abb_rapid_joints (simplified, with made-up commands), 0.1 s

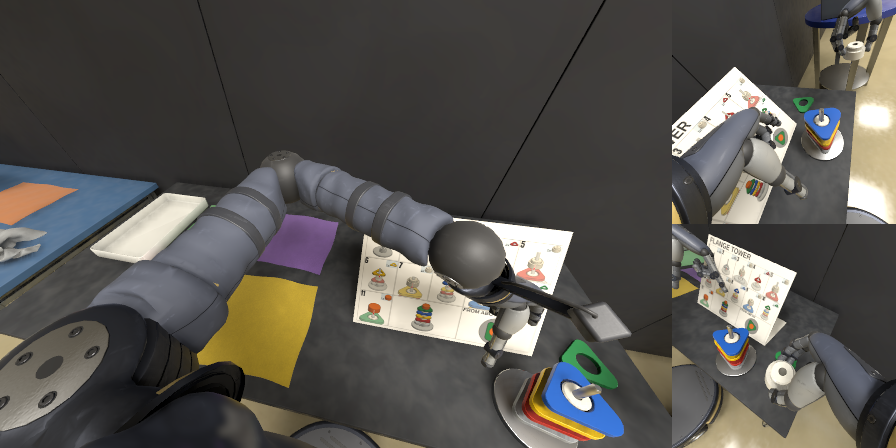R joints 66 96 -63 94 131 -74 -29, 407 -443 228, -22 35 -91, 84 54 0, 42, tips 15 16 125, 23 73 125, 6 73 125, -10 43 55, -22 41 50. L joints 91 17 -85 122 60 -68 87, 381 -125 219, -17 -31 -94, -86 51 -1, 72, tips 15 12 123, 15 -106 124, 6 -43 74, -10 -40 66, -21 -39 60. Torso joints 686. Base. Head 30 42. Camera 123 42 584, 64 37 -67, 50 -87 0
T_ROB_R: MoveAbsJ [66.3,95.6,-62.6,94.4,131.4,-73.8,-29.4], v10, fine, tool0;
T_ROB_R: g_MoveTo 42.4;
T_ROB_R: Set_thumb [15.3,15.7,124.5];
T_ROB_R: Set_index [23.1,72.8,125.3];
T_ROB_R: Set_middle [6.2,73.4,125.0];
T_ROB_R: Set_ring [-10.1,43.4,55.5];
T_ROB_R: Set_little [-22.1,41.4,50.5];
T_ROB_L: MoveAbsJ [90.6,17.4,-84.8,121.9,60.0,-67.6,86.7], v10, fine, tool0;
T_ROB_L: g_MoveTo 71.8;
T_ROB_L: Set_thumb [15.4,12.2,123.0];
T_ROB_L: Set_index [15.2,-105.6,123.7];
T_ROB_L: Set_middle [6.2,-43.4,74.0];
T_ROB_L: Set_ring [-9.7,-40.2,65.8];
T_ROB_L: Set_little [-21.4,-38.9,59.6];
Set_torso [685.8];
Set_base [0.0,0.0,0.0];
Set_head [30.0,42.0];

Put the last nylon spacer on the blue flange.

T_ROB_R: MoveAbsJ [66.2,95.6,-62.7,94.5,131.4,-73.7,-29.4], v10, fine, tool0;
T_ROB_R: g_MoveTo 27.8;
T_ROB_R: Set_thumb [16.3,34.7,121.5];
T_ROB_R: Set_index [22.2,64.2,123.6];
T_ROB_R: Set_middle [6.0,63.7,122.2];
T_ROB_R: Set_ring [-10.2,43.6,55.1];
T_ROB_R: Set_little [-21.7,41.4,50.5];
T_ROB_L: MoveAbsJ [91.9,21.9,-84.9,129.6,58.1,-73.3,95.7], v400, fine, tool0;
T_ROB_L: g_MoveTo 71.9;
T_ROB_L: Set_thumb [15.4,12.2,123.1];
T_ROB_L: Set_index [15.2,-105.8,123.9];
T_ROB_L: Set_middle [6.2,-43.4,74.1];
T_ROB_L: Set_ring [-9.7,-40.2,65.4];
T_ROB_L: Set_little [-21.2,-38.8,59.7];
